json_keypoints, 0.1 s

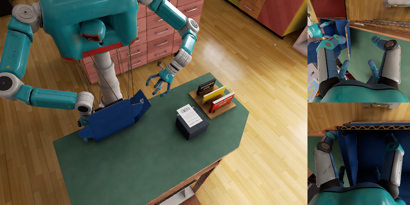R 437 -190 18, 1 -8 -100, 66 75 -5, 122, tips 0 -67 123, 68 0 123, 0 68 123, -67 0 124. L 397 172 97, 5 -70 -71, -75 44 -49, 79, tips 0 46 123, 46 0 123, 0 -46 123, -47 0 123. Base. Camera 1003 -132 918, -53 26 -81, 43 90 1
{"right": {"points": [436.1, -180.4, 137.4, 390.4, -243.2, 21.6, 483.9, -136.8, 13.9], "thumb": [0.0, -67.5, 123.3], "index": [67.8, 0.0, 123.1], "middle": [0.0, 67.9, 123.1], "ring": [-67.4, 0.0, 123.5]}, "left": {"points": [390.8, 256.1, 182.0, 359.4, 193.8, 72.4, 434.3, 150.1, 120.9], "thumb": [0.0, 46.3, 123.5], "index": [46.4, 0.0, 122.8], "middle": [0.0, -46.5, 122.9], "ring": [-46.6, 0.0, 123.0]}, "base": [0.0, 0.0, 0.000]}

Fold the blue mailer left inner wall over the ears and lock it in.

{"right": {"points": [432.1, -176.3, 125.2, 388.4, -242.6, 10.9, 482.6, -137.9, 1.3], "thumb": [0.0, -67.8, 122.5], "index": [64.9, 0.0, 124.9], "middle": [0.0, 67.1, 123.4], "ring": [-67.7, 0.0, 123.4]}, "left": {"points": [409.4, 259.6, 153.8, 377.2, 197.7, 44.2, 452.6, 153.6, 92.3], "thumb": [0.0, 46.5, 123.5], "index": [46.7, 0.0, 122.8], "middle": [0.0, -47.1, 122.7], "ring": [-46.9, 0.0, 123.0]}}
